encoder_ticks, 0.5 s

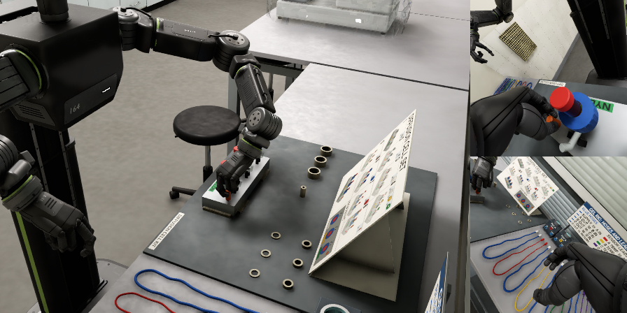R joints 120 112 -115 136 78 -64 11, 362 -371 1026, 0 0 -100, 97 26 0, 42, tips 13 12 105, 20 66 105, 5 67 105, -8 33 55, -18 33 50. L joints 76 35 -98 86 118 -63 -82, 460 81 875, 0 0 -100, 50 86 0, 5, tips 13 -30 104, 21 -46 105, 5 -49 105, -8 -35 47, -18 -35 43. Torso joints 750. Base. Camera 858 -802 1602, -33 77 -54, 91 41 3
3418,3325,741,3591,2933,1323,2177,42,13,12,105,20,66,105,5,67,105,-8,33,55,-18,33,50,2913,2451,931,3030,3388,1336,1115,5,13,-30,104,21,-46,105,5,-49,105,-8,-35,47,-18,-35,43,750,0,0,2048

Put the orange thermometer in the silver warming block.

3418,3324,741,3591,2933,1323,2178,42,13,13,105,20,66,105,5,68,105,-8,33,54,-17,33,50,2907,2449,932,3023,3385,1338,1110,0,15,-44,100,18,-38,102,5,-41,101,-9,-36,46,-18,-35,43,750,0,0,2048
